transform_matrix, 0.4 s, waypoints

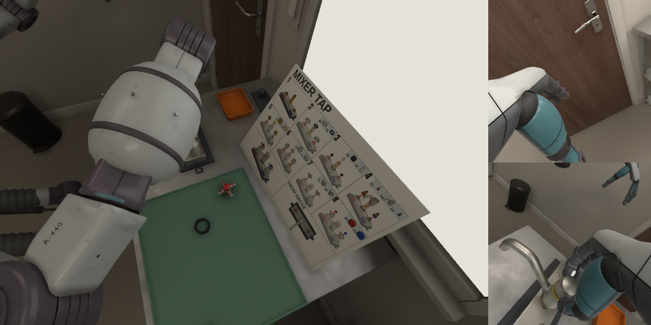R 727 -98 143, 0 0 -100, -16 99 0, 35, tips 22 29 153, 35 84 154, 8 85 154. L 706 476 204, 0 0 -100, -100 0 0, 119, tips 22 14 152, 30 -130 154, 6 -130 154. Base. Camera 691 -611 618, 23 47 -85, 91 -41 2
right matrix: -0.987 -0.163 0.003 0.727 -0.163 0.987 -0.004 -0.098 -0.003 -0.005 -1.000 0.143; gripper: 0.035; thumb: 0.022 0.029 0.153; index: 0.035 0.084 0.154; middle: 0.008 0.085 0.154
left matrix: 0.001 -1.000 -0.002 0.706 -1.000 -0.001 -0.001 0.476 0.001 0.002 -1.000 0.204; gripper: 0.119; thumb: 0.022 0.014 0.152; index: 0.030 -0.130 0.154; middle: 0.006 -0.130 0.154
base: 0.000 0.000 0.000

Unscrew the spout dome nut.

right matrix: -0.865 0.503 0.008 0.726 0.503 0.865 0.002 -0.099 -0.006 0.006 -1.000 0.144; gripper: 0.042; thumb: 0.022 0.027 0.153; index: 0.035 0.088 0.154; middle: 0.008 0.089 0.154
left matrix: 0.001 -1.000 -0.001 0.706 -1.000 -0.001 -0.001 0.475 0.001 0.001 -1.000 0.205
